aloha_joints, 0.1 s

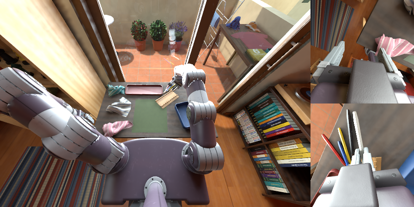R joints -2 66 2 60 -14 42 56, 642 -204 59, 18 -15 -97, -70 -71 -2, 12. L joints 54 16 25 110 0 29 -36, 262 462 131, 0 1 -100, 30 -95 -1, 94. Torso joints 703. Base. Head 0 57. Camera 13 1 765, 54 0 -84, 0 -100 0
[0.937, 0.282, 0.438, 1.912, -0.004, 0.504, -0.628, 1.00, -0.035, 1.151, 0.042, 1.042, -0.241, 0.739, 0.979, 0.13, 0.703, 0.000, 0.000, 0.000, 0.000, 1.001]

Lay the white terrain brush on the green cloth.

[0.937, 0.282, 0.438, 1.912, -0.004, 0.504, -0.629, 1.00, -0.094, 1.057, 0.088, 1.151, -0.296, 0.721, 1.169, 0.10, 0.703, 0.000, 0.000, 0.000, -0.002, 1.001]
